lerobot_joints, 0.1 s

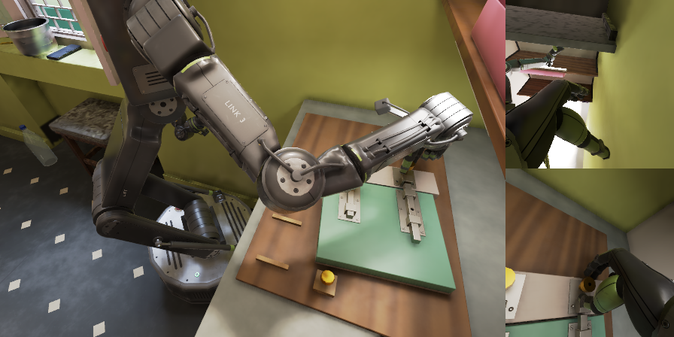R joints 28 57 -18 82 74 -66 -26, 513 -422 874, -2 -1 -100, 89 46 -3, 33, tips 15 23 124, 24 71 125, 6 71 125, -10 41 64, -21 39 57. L joints -5 34 -79 71 -133 -101 25, 228 188 798, 62 28 73, -45 89 3, 96, tips 15 12 123, 21 -106 124, 4 -106 125, -13 -107 122, -28 -104 102. Torso joints 432. Base. Camera -3 -711 1344, 25 65 -72, 92 -38 -3
{"right_j1.pos": 27.8, "right_j2.pos": 56.7, "right_j3.pos": -18.3, "right_j4.pos": 82.3, "right_j5.pos": 74.2, "right_j6.pos": -65.9, "right_j7.pos": -26.2, "right_grip.pos": 34, "right_thumb_x.pos": 15.1, "right_thumb_y.pos": 23.0, "right_thumb_z.pos": 124.1, "right_index_x.pos": 23.6, "right_index_y.pos": 70.6, "right_index_z.pos": 124.9, "right_middle_x.pos": 6.0, "right_middle_y.pos": 71.1, "right_middle_z.pos": 125.1, "right_ring_x.pos": -9.8, "right_ring_y.pos": 41.1, "right_ring_z.pos": 63.8, "right_little_x.pos": -21.4, "right_little_y.pos": 38.8, "right_little_z.pos": 57.4, "left_j1.pos": -4.7, "left_j2.pos": 33.7, "left_j3.pos": -79.5, "left_j4.pos": 70.8, "left_j5.pos": -132.8, "left_j6.pos": -100.7, "left_j7.pos": 24.6, "left_grip.pos": 100, "left_thumb_x.pos": 15.0, "left_thumb_y.pos": 12.1, "left_thumb_z.pos": 123.1, "left_index_x.pos": 21.1, "left_index_y.pos": -105.7, "left_index_z.pos": 124.2, "left_middle_x.pos": 4.0, "left_middle_y.pos": -106.3, "left_middle_z.pos": 125.3, "left_ring_x.pos": -12.5, "left_ring_y.pos": -106.9, "left_ring_z.pos": 121.6, "left_little_x.pos": -28.1, "left_little_y.pos": -104.4, "left_little_z.pos": 102.2, "t1.pos": 431.8, "forward.pos": 0.0, "left.pos": 0.0, "turn_left.pos": 0.0}

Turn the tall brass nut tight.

{"right_j1.pos": 37.2, "right_j2.pos": 53.0, "right_j3.pos": -21.4, "right_j4.pos": 68.3, "right_j5.pos": 85.8, "right_j6.pos": -77.8, "right_j7.pos": -58.1, "right_grip.pos": 34, "right_thumb_x.pos": 15.2, "right_thumb_y.pos": 23.5, "right_thumb_z.pos": 124.1, "right_index_x.pos": 23.5, "right_index_y.pos": 70.4, "right_index_z.pos": 124.9, "right_middle_x.pos": 6.0, "right_middle_y.pos": 71.6, "right_middle_z.pos": 125.0, "right_ring_x.pos": -9.8, "right_ring_y.pos": 41.1, "right_ring_z.pos": 64.6, "right_little_x.pos": -21.2, "right_little_y.pos": 39.3, "right_little_z.pos": 58.9, "left_j1.pos": -4.7, "left_j2.pos": 33.7, "left_j3.pos": -79.5, "left_j4.pos": 70.8, "left_j5.pos": -132.8, "left_j6.pos": -100.7, "left_j7.pos": 24.6, "left_grip.pos": 100, "left_thumb_x.pos": 15.0, "left_thumb_y.pos": 12.1, "left_thumb_z.pos": 123.1, "left_index_x.pos": 21.1, "left_index_y.pos": -105.7, "left_index_z.pos": 124.2, "left_middle_x.pos": 4.0, "left_middle_y.pos": -106.3, "left_middle_z.pos": 125.3, "left_ring_x.pos": -12.5, "left_ring_y.pos": -106.9, "left_ring_z.pos": 121.6, "left_little_x.pos": -28.1, "left_little_y.pos": -104.4, "left_little_z.pos": 102.2, "t1.pos": 431.8, "forward.pos": 0.0, "left.pos": 0.0, "turn_left.pos": 0.0}
